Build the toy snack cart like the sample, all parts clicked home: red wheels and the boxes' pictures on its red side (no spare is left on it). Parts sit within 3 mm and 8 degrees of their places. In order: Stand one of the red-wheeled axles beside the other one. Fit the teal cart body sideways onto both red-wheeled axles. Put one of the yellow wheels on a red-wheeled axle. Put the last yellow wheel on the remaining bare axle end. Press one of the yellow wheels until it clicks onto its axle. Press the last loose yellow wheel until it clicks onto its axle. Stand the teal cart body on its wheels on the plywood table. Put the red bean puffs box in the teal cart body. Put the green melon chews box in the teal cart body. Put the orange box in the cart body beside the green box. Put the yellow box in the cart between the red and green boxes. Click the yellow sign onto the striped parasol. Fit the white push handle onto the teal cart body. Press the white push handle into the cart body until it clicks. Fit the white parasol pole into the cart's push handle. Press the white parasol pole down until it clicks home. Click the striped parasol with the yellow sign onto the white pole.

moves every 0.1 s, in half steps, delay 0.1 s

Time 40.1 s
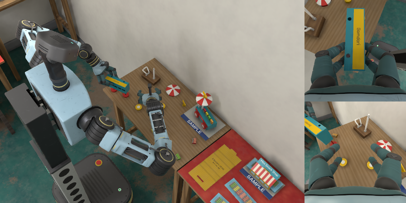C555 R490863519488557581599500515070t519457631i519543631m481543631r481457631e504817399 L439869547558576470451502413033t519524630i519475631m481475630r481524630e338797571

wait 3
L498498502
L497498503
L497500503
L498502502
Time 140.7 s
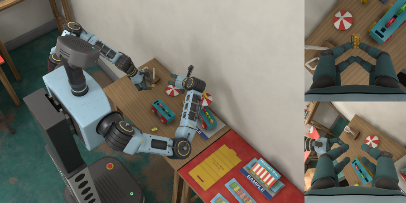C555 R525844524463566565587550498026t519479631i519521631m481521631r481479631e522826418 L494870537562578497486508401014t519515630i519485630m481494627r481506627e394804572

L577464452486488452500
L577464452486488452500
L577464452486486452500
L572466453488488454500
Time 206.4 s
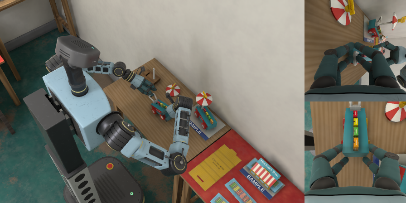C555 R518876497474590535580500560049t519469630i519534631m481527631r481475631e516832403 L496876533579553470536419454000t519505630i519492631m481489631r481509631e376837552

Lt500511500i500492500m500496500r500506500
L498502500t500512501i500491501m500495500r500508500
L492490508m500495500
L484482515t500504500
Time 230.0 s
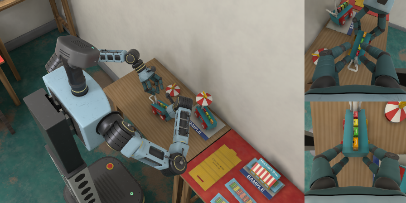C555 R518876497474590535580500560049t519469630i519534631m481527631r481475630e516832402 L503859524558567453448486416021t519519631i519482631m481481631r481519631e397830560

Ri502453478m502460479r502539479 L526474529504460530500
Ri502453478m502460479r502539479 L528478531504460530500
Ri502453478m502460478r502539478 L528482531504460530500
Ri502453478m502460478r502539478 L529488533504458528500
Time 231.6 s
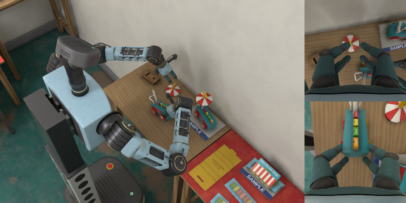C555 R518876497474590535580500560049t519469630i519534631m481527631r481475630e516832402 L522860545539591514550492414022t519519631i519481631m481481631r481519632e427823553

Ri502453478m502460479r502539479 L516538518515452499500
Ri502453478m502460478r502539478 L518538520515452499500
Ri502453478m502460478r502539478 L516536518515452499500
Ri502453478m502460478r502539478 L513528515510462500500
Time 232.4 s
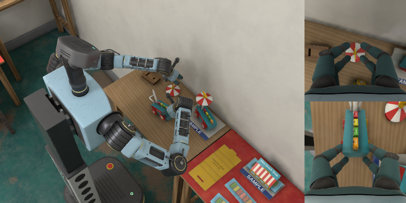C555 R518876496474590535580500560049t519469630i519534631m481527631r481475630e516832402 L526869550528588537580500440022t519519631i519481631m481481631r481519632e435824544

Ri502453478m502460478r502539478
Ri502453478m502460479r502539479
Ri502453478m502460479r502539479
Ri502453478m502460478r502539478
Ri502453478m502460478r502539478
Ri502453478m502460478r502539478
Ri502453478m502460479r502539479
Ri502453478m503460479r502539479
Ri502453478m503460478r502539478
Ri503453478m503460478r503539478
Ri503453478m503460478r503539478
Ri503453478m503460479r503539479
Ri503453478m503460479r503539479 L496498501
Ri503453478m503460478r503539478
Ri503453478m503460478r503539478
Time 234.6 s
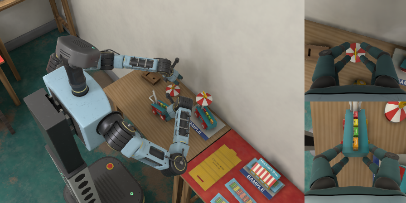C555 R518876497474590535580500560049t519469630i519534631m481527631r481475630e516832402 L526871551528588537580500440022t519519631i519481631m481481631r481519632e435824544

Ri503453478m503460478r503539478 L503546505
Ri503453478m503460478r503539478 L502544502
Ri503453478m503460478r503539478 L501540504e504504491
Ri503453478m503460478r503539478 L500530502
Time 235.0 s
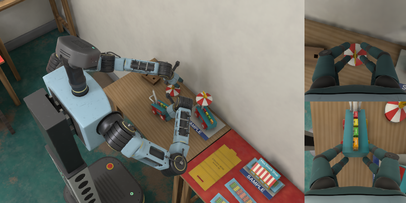C555 R518876497474590535580500560049t519469630i519534631m481527631r481475630e516832402 L527879551528588537580500440022t519519631i519481631m481481631r481519632e436826541

Ri503453478m503460478r503539478
Ri503453478m503460478r503539478 L498506500
Ri503453478m503460478r503539478
Ri503453478m503460478r503539478
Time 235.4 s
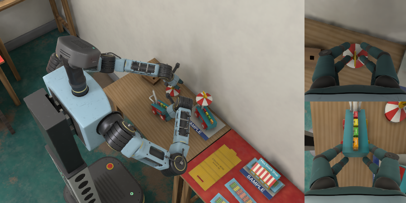C555 R518876497474590535580500560049t519469630i519534631m481527631r481475630e516832402 L527881551528588537580500440022t519519631i519481631m481481631r481519632e436826541

Ri503453478m503460478r503539478
Ri503453478m503460478r503539478
Ri503453478m503460478r503539478
Ri503453478m503460478r503539478
Ri503453478m503460478r503539478
Ri503453478m503460478r503539478
Ri503453478m503460478r503539478
Ri503453478m503460478r503539478
Ri503453478m503460478r503539478
Ri503453478m503460478r503539478 Lt500498500i500503500m500502500r500496500
Ri503453478m503460478r503539478 Lt500495500i500505500m500505500r500494500
Ri503453478m503460478r503539478 Li500505500r500494500
Ri503453478m503460478r503539478 Lt500495500i500505500m500505500r500494500
Ri503453478m503460478r503539478 Lt500495500i500505500m500505500r500494500
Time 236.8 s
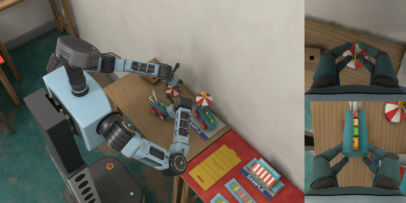C555 R518876497474590535580500560049t519469630i519534631m481527631r481475630e516832402 L527881551528588537580500440012t519514631i519486631m481485631r481514632e436826541

Rt499531489i503453478m503460478r503539478 Lt500495500i500505500m500505500r500494500
Ri503453478m503460478r503539478 Lt500495500i500505500m500505500r500494499
Ri503453478m503460478r503539478 Lt500495500i500505500m500505500r500494499
Ri503453478m503460478r503539478 Lt500495500i500505500m500505500
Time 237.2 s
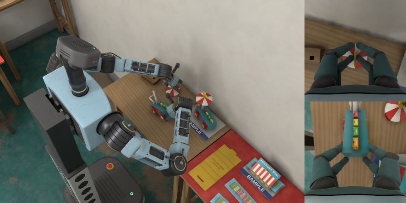C555 R518876496474590535580500560049t518469630i519534631m481527631r481475630e516832402 L527881551528588537580500440001t519508631i519491631m481490631r481508631e436826541

Ri503453478m503460478r503539478 Lt500499500i500502499m500503499r500497499
Ri503453478m503460478r503539478 Lt500491495i500516492m500517491r500483491
Ri503453478m503460478r503539478 L494482499500504500500t500480487i500531478m500533478r500467477
Ri503453478m503460478r503539478 L493460496498510500500t500472479i500540464m500542463r500458462
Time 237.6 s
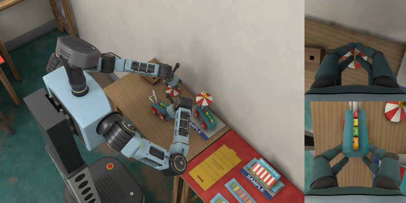C555 R518876496474590535580500560049t518469630i519534631m481527631r481475630e516832402 L527881551528588537580500439000t519505630i519495630m481492631r481507631e436826541

Ri503453478m503460478r503539478 L487448493496520501500t500478485i500533474m500536473r500464472
Ri503453478m503460478r503539478 L479450491493532503500t500485490i500525482m500529481r500470480
Ri503453478m503460478r503539478 L476454486491540502500t500492494i500517489m500521488r500478487
Ri503453478m503460478r503539478 L473458486489544502500t500498498i500507495m500512494r500487494
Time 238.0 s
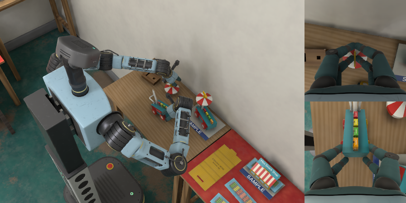C555 R518876497474590535580500560049t518469630i519534631m481527631r481475630e516832402 L525872549533590529568498426000t519506629i519495629m481492631r481506631e431825547

Ri503453478m503460478r503539478 L473460484487546503500t500503501i500498500m500504498r500496498e464488539
Ri503453478m503460478r503539478 L473462484487548503500t500503501i500497500
Ri503453478m503460478r503539478 L473462484487548501500
Ri503453478m503460478r503539478 L473462484489548502500t500500499i500502499m500507497r500493497
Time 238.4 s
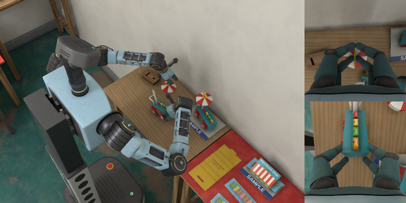C555 R518876497474590535580500560049t518469630i519534631m481527631r481475630e516832402 L521867547537592515549495413000t519509630i519493629m481491631r481507631e425824553

Ri503453478m503460478r503539478 L473462484490548500500t500485492i500521487m500526485r500474484
Ri503453478m503460478r503539478 L473462484490548498500t500474483i500536471m500540468r500460467
Ri503453478m503460478r503539478 L473462484491548494500t500473480i500537465m500543461r500457459
Ri503453478m503460478r503539478 L473462484490546492500t500479486i500530475m500538470r500462469
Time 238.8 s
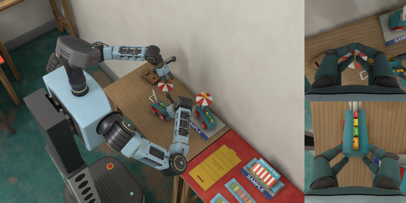C555 R518876497474590535580500560049t518469630i519534631m481527631r481475630e516832402 L517861544540592500524490403000t519505627i519496628m481492631r481506631e420823557

Ri503453478m503460478r503539478 L473462484490546490500t500486491i500523483m500532478r500468477
Ri503453478m503460478r503539478 L473462484491546488500t500492495i500515490m500524486r500475485
Ri503453478m503460478r503539478 L473464484492546488500t500498499i500506496m500516492r500484492
Ri503453478m503460478r503539478 L474464486493546486500t500504501i500496501m500506497r500493497
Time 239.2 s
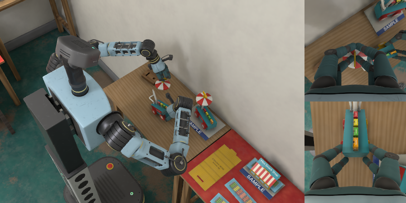C555 R518876497474590535580500560049t518469630i519534631m481527631r481475630e516832402 L513855541544589485498484401000t519507628i519496627m481492631r481506631e414822560

Ri502453478m503460478r502539478 L475462484493546486500t500505502i500494502m500504498r500496498e476490515
Ri502453478m502460478r502539478 L475462484491546486500e478490514
Ri502453478m502460478r502539478 L473466482491546484500t500493497i500510495m500517492r500483491
Ri502453478m502460478r502539478 L469472481492544480500t500479488i500529480m500534477r500466476
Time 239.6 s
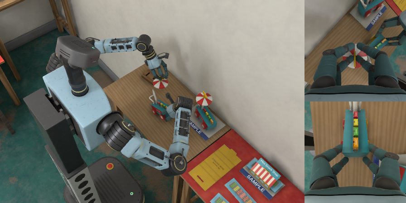C555 R518876497474590535580500560049t518469630i519534631m481527631r481475630e516832402 L509849538545584470471482406002t519510629i519492628m481491631r481507631e410821563

Ri502453478m502460478r502539478 L466480480495542476500t500470479i500540464m500544460r500456459
Ri502453478m502460478r502539478 L463488475496540472500t500477484i500532472m500541465r500459464
Ri502453478m502460478r502539478 L461496475494538470500t500483489i500525481m500535474r500465473
Ri502453478m502460478r502539478 L459500474494538470500t500489494i500517488m500528482r500472481
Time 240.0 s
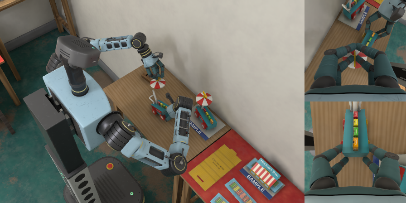C555 R518876497474590535580500560049t518469630i519534631m481527631r481475630e516832402 L504846535548576457448485416000t519506627i519497626m481492631r481506631e403823564

Ri502453478m502460478r502539478 L459500474494538470500t500495497i500509494m500520489r500480488
Ri502453478m502460478r502539478 L459500474494540470500t500501501i500500499m500511495r500489495
Ri502453478m502460478r502539478 L462502477494540470500t500506503i500493503m500504499r500496499
Ri502453478m502460478r502539478 L465500482494538470500r500496498
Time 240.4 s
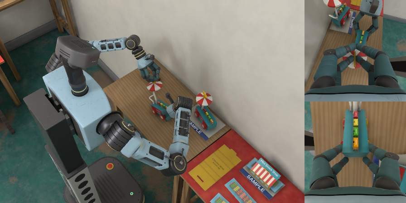C555 R518876497474590535580500560049t518469630i519534631m481527631r481475630e516832402 L497846530549566444429493430000t519508628i519494627m481491631r481507631e395826563

Ri502453478m502460478r502539478 L474500490497530477500t500503501i500497501m500506497r500493497
Ri502453478m502460478r502539478 L483500494t500486493i500519489m500526485r500474484
Ri502453478m502460478r502539478 Lt500473483i500535472m500540468r500460467
Ri502453478m502460478r502539478 Lt500471480i500537466m500544460r500457459
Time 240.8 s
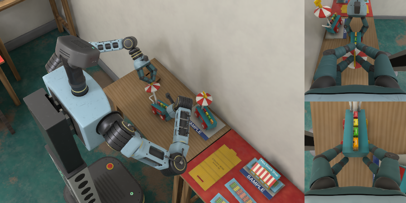C555 R518876497474590535580500560049t518469630i519534631m481527631r481475630e516832402 L494847529548561437421500439000t519506627i519496626m481492631r481506631e392827562

Ri502453478m502460478r502539478 Lt500478484i500530474m500541465r500460464
Ri502453478m502460478r502539478 Lt500483489i500523482m500535474r500465473
Ri502453478m502460478r502539478 Lt500489494i500516490m500528482r500472481
Ri502453478m502460478r502539478 Lt500495498i500508496m500520489r500480489
Ri502453478m502460478r502539478 Lt500501501i500499501m500511495r500489495
Ri502453478m502460478r502539478 Lt500506503i500492504m500504499r500496499
Ri502453478m502460478r502539478 Li500492503r500496498
Ri502453478m502460478r502539478 Lt500503501i500496501m500506497r500493497
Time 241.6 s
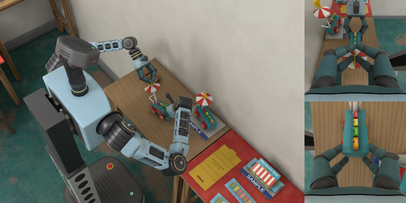C555 R518876497474590535580500560049t518469630i519534631m481527631r481475630e516832402 L494847529548561437420500440001t519510629i519493627m481491631r481507631e392827562

Ri502453478m502460478r502539478 Lt500486492i500519488m500526484r500474483
Ri502453478m502460478r502539478 Lt500473482i500536471m500540467r500460466
Ri502453478m502460478r502539478 L498500498t500471480i500538467m500544460r500457459
Ri502453478m502460478r502539478 Lt500479486i500529476m500540466r500460465
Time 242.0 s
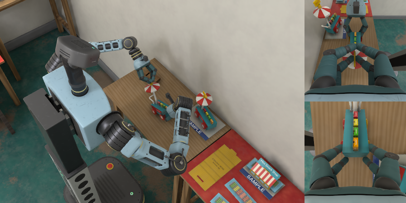C555 R518876497474590535580500560049t518469630i519534631m481527631r481475630e516832402 L494847529548561437420500440000t519506626i519497624m481492631r481506631e392827562

Ri502453478m502460478r502539478 Lt500484491i500522484m500534475r500466474
Ri502453478m502460478r502539478 L498498498t500490495i500514491m500527483r500473482
Ri502453478m502460478r502539478 Lt500496498i500506497m500519490r500481489
Ri502453478m502460478r502539478 Lt500502502i500497502m500510496r500490496
Ri502453478m502460478r502539478 Lt500506503i500492504m500504498r500496498
Ri502453478m502460478r502539478 Li500492504
Rt501531489i502453478m502460478r502539478 Lt500497499i500503499m500513494r500487494
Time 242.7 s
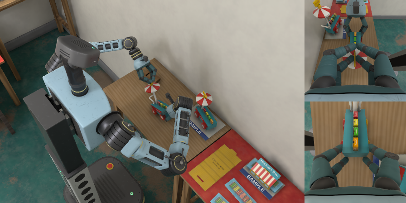C555 R518876497474590535580500560049t518469630i519534631m481527631r481475630e516832402 L494847529548561437420500440002t519510629i519493627m481491631r481507631e392827562

Ri502453478m502460478r502539478 Lt500481490i500525484m500531480r500469479
Ri502453478m502460478r502539478 Lt500470480i500539467m500543463r500458462
Ri502453478m502460478r502539478 Lm500543461r500458460
Ri502453478m502460478r502539478 Lt500481487i500527478m500538470r500462469
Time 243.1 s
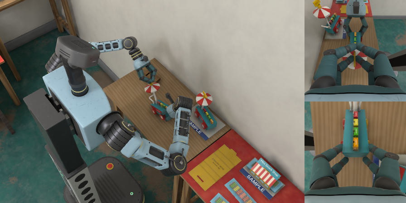C555 R518876497474590535580500560049t519469630i519534631m481527631r481475630e516832402 L494847529548561437420500440000t519507627i519497625m481492631r481506631e392827562

Ri502453478m502460478r502539478 Lt500487492i500519486m500532478r500468477
Ri502453478m502460478r502539478 Lt500493496i500511493m500524486r500476485
Ri502453478m502460478r502539478 Lt500499499i500503498m500516492r500484491
Ri502453478m502460478r502539478 Lt500505502i500493503m500506497r500494497
Ri502453478m502460478r502539478 Lt500506503i500491504m500504499r500496499
Ri502453478m502460478r502539478 Lr500496498
Ri502453478m502460478r502539478 Lt500491496i500512494m500521490r500480489
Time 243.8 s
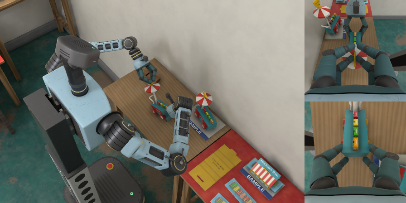C555 R518876497474590535580500560049t519469630i519534631m481527631r481475630e516832402 L494847529548561437420500440007t519512630i519490628m481490631r481507631e392827562

Ri502453478m502460478r502539478 Lt500476485i500532477m500537473r500464472
Ri502453478m502460478r502539478 Lt500469478i500540464m500544459r500456458
Ri502453478m502460478r502539478 Lt500477483i500531472m500541463r500458462
Ri502453478m502460478r502539478 Lt500483489i500524481m500536472r500464471
Ri502453478m502460478r502539478 Lt500489494i500517489m500529481r500470480
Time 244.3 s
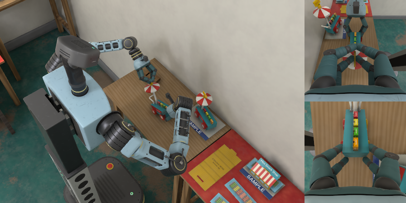C555 R518876497474590535580500560049t519469630i519534631m481527631r481475630e516832402 L494847529548561437420500440000t519507627i519497625m481492631r481506631e392827562

Ri502453478m502460478r502539478 Lt500495498i500509495m500521488r500478487
Ri502453478m502460478r502539478 Lt500501501i500500501m500513494r500487493
Ri502453478m502460478r502539478 Lt500506503i500491504m500503498r500496498
Ri502453478m502460478r502539478
Ri502453478m502460478r502539478 Lm500504498
Ri502453478m502460478r502539478 Lt500487494i500517490m500524487r500476486
Ri502453478m502460478r502539478 Lt500474483i500535473m500539470r500461469
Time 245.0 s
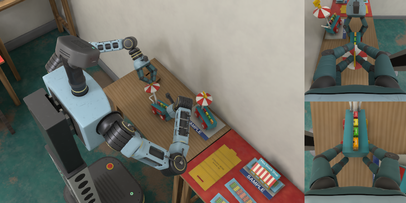C555 R518876497474590535580500560049t519469630i519534631m481527631r481475630e516832402 L494847529548561437420500440007t519512630i519489628m481491631r481507631e392827562

Ri502453478m502460478r502539478 Lt500470479i500539465m500544460r500457459
Ri502453478m502460478r502539478 L498502498498502500500t500479486i500529476m500540467r500461466
Ri502453478m502460478r502539478 L501508494495502497500t500485491i500522485m500534476r500467475
Ri502453478m502460478r502539478 L502514492493502496500t500491495i500514491m500527483r500474483
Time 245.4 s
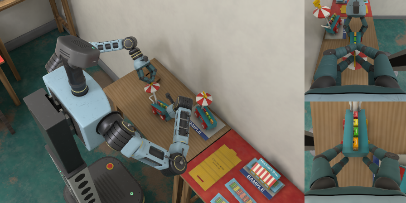C555 R518876497474590535580500560049t519469630i519534631m481527631r481475630e516832402 L494847529548560436420500440000t519506627i519497624m481492631r481506630e392828562

Ri502453478m502460478r502539478 L502514492t500497499i500506497m500518490r500482490
Ri502453478m502460478r502539478 L501514494t500503502i500497502m500509496r500491496
Ri502453478m502460478r502539478 L501512494498500500500t500506503i500491504m500504498r500496498
Ri502453478m502460478r502539478 L501510494
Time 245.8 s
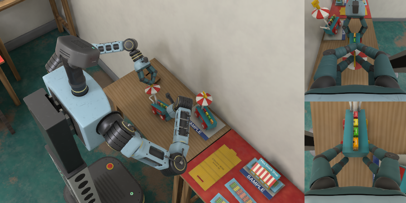C555 R518876497474590535580500560049t519469630i519534631m481527631r481475630e516832402 L495849528548558434420499440000t519509628i519495626m481491631r481506631e392829561

Ri502453478m502460478r502539478 Lt500498500i500502500m500511496r500489495
Rt499531489i502453478m502460478r502539478 Lt500482491i500524486m500529482r500471481
Ri502453478m502460478r502539478 Lt500471481i500538469m500542465r500459464
Ri502453478m502460478r502539478 Lt500474480i500535468m500543460r500457459
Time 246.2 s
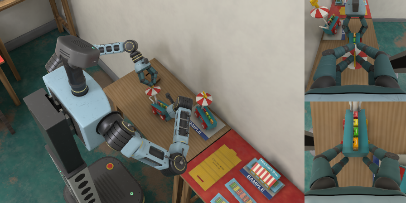C555 R518876497474590535580500560049t518469630i519534631m481527631r481475630e516832402 L495850527548557434420499440000t519506628i519496626m481492631r481506631e392830560

Ri502453478m502460478r502539478 Lt500479485i500529475m500539467r500461466
Ri502453478m502460478r502539478 Lt500485490i500521484m500534476r500466475
Ri502453478m502460478r502539478 Lt500491495i500514491m500526484r500473483
Ri502453478m502460478r502539478 Lt500497498i500505497m500518490r500482490
Ri502453478m502460478r502539478 Lt500503502i500496502m500509496r500491496
Ri502453478m502460478r502539478 Lt500506503i500491504m500504499r500496499
Ri502453478m502460478r502539478
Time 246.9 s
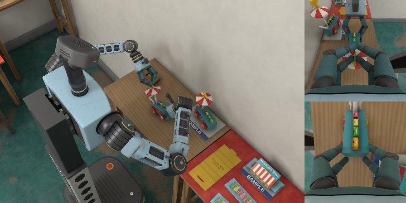C555 R518876497474590535580500560049t518469630i519534631m481527631r481475630e516832402 L495850527548557434420499440000t519510629i519494626m481491631r481507631e392830560

Ri502453478m502460478r502539478 Lt500499500i500499501m500509496r500491496
Ri502453478m502460478r502539478 Lt500483491i500522487m500528483r500472482
Ri502453478m502460478r502539478 L500504498t500471481i500538470m500541466r500459465
Ri502453478m502460478r502539478 L501512494t500473481i500536468m500543461r500457460
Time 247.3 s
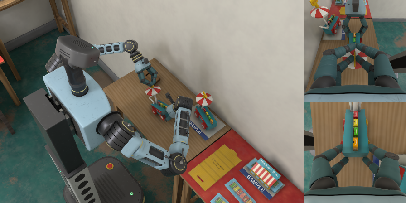C555 R518876497474590535580500560049t518469630i519534631m481527631r481475630e516832402 L495850527548557434420499440000t519506627i519496625m481492631r481506631e393830560

Ri502453478m502460478r502539478 L504520491t500481487i500527478m500538470r500462469
Ri502453478m502460478r502539478 L505526489t500486492i500520486m500532478r500469477
Ri502453478m502460478r502539478 L505526489t500492496i500512493m500524486r500476485
Ri502453478m502460478r502539478 Lt500498499i500503498m500516492r500484492
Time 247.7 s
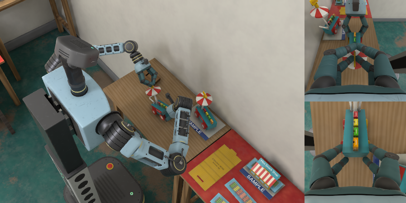C555 R518876496474590535580500560049t518469630i519534631m481527631r481475630e516832402 L495851527549557434420500440000t519507627i519497625m481492630r481506630e393830560

Ri502453478m502460478r502539478 Lt500505503i500494503m500506498r500494498
Ri502453478m502460478r502539478 L507524489t500506503i500492503m500504499r500496499
Ri502453478m502460478r502539478 Li500493503m500504499
Ri502453478m502460478r502539478 Lt500493497i500509496m500516493r500484493
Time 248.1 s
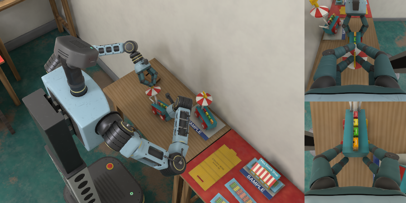C555 R518876496474590535580500560049t518469630i519534631m481527631r481475630e516832403 L495851527549557434420500440006t519512630i519490628m481492630r481506630e393830560

Ri502453478m502460478r502539478 Lt500478487i500529481m500532479r500468478
Ri502453478m502460478r502539478 Lt500469478i500540465m500543462r500457461
Ri502453478m502460478r502539478 Lt500476482i500533470m500542464r500458463
Ri502453478m502460478r502539478 L504518491t500482487i500526479m500537472r500463471
Ri502453478m502460478r502539478 L501504494t500487492i500518487m500531481r500469480
Ri502453478m502460478r502539478 L498498498t500493496i500510493m500523488r500477487
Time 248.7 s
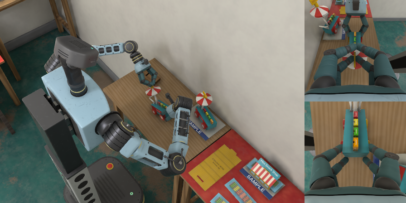C555 R518876496474590535580500560049t518469630i519534631m481527631r481475630e516832403 L495851527549558434420500440000t519506627i519497625m481492630r481506630e393830560

Ri502453478m502460478r502539478 L498496498t500499500i500502499m500515494r500485493
Ri502453478m502460478r502539478 Lt500505503i500492504m500505499r500495499
Ri502453478m502460478r502539478 Lt500506503i500491504m500504499r500496499
Ri502453478m502460478r502539478 Li500493503m500504499
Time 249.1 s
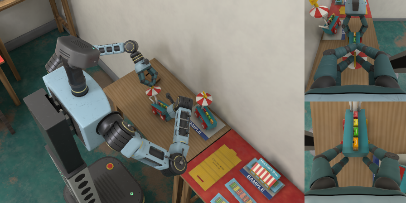C555 R518876496474590535580500560049t518469630i519534631m481527631r481475630e516832402 L495851527548557434420499440000t519510629i519494626m481491630r481507631e393830560

Ri502453478m502460478r502539478 Lt500491496i500513493m500520490r500479489
Ri502453478m502460478r502539478 Lt500476486i500532477m500536474r500464473
Ri502453478m502460478r502539478 Lt500469478i500540465m500544460r500456459
Ri502453478m502460478r502539478 Lt500477483i500531473m500541464r500459463
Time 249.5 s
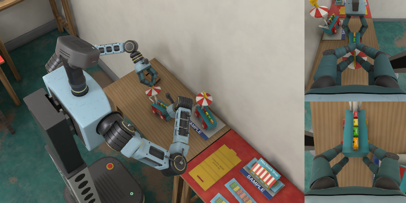C555 R518876497474590535580500560049t518469630i519534631m481527631r481475630e516832402 L495851527548557434420499440000t519507627i519497625m481492631r481506631e393830560

Ri502453478m502460478r502539478 Lt500482489i500524482m500536473r500464472
Ri502453478m502460478r502539478 Lt500488493i500516489m500529481r500471480
Ri502453478m502460478r502539478 Lt500494497i500508495m500522488r500478487
Ri502453478m502460478r502539478 Lt500500501i500499501m500513494r500487494
Ri502453478m502460478r502539478 Lt500506503i500491504m500504498r500496498
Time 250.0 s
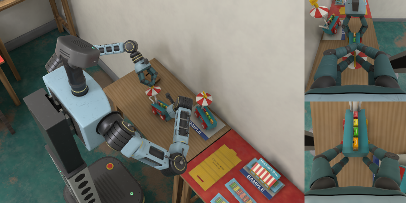C555 R518876497474590535580500560049t518469630i519534631m481527631r481475630e516832402 L495851527548557434420499440000t519508628i519496625m481492631r481506631e392830560

Ri501453478m502460478r501539478
Ri501453478m501460478r501539478
Ri501453478m501460478r501539478 Lt500502501i500496502m500502499r500498499
Ri501453478m501460478r501539478 L498498500t500506501i500492502m500496500r500505500
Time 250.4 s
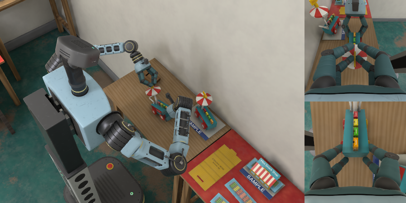C555 R518876497474590535580500560049t518469630i519534631m481527631r481475630e516832402 L495851527548557434420499440008t519513630i519489628m481491631r481507631e392830560

Ri501453478m501460478r501539478 Lt500511501i500488502m500490500r500512500
Ri501453478m501460478r501539478 L498496500i500488502m500489500r500513500
Ri501453478m501460478r501539478 L495480503t500506500i500492501
Ri501453478m501460478r501539478 L492460510t500501500i500497501
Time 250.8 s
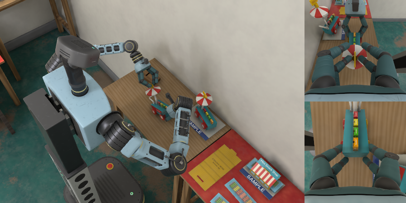C555 R518876497474590535580500560049t518469630i519534631m481527631r481475630e516832402 L495849527548557434420499440030t519523631i519477630m481480631r481520631e392830560

Ri501453478m501460478r501539478 L486444515
Ri501453478m501460478r501539478 L484436517t500499500i500501500
Ri501453478m501460478r501539478 L487448513t500499500i500501500
Ri501453478m501460478r501539478 L492466506i500501500
